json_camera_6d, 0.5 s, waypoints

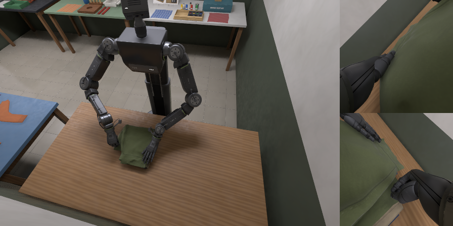R -367 216 1084, 9 56 82, 21 79 -57, 0, tips 13 35 104, 18 45 105, 4 45 105, -10 41 103, -23 43 92. L -134 285 1076, -7 74 67, 45 -58 68, 25, tips 47 -87 62, 23 -120 82, 4 -129 85, -15 -122 82, -34 -103 71. Base. Camera 1045, -4 -57 -82
{"right": {"position": [-0.367, 0.216, 1.084], "rotation": [0.973, -0.224, 0.048, 0.211, 0.794, -0.570], "gripper": 0.000, "thumb": [0.013, 0.035, 0.104], "index": [0.018, 0.045, 0.105], "middle": [0.004, 0.045, 0.105], "ring": [-0.010, 0.041, 0.103], "little": [-0.023, 0.043, 0.092]}, "left": {"position": [-0.134, 0.285, 1.076], "rotation": [-0.889, -0.353, 0.292, 0.452, -0.576, 0.681], "gripper": 0.025, "thumb": [0.047, -0.087, 0.062], "index": [0.023, -0.120, 0.082], "middle": [0.004, -0.129, 0.085], "ring": [-0.015, -0.122, 0.082], "little": [-0.034, -0.103, 0.071]}, "base": [0.000, 0.000, 0.000]}

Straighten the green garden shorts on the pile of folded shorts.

{"right": {"position": [-0.379, 0.212, 1.090], "rotation": [0.976, -0.215, 0.042, 0.200, 0.798, -0.569], "gripper": 0.000, "thumb": [0.013, 0.032, 0.104], "index": [0.017, 0.045, 0.105], "middle": [0.004, 0.045, 0.104], "ring": [-0.010, 0.041, 0.103], "little": [-0.023, 0.043, 0.092]}, "left": {"position": [-0.133, 0.287, 1.082], "rotation": [-0.889, -0.352, 0.293, 0.454, -0.598, 0.661], "gripper": 0.010, "thumb": [0.047, -0.088, 0.062], "index": [0.022, -0.118, 0.084], "middle": [0.004, -0.114, 0.099], "ring": [-0.014, -0.121, 0.082], "little": [-0.034, -0.103, 0.072]}, "base": [0.000, 0.000, 0.000]}
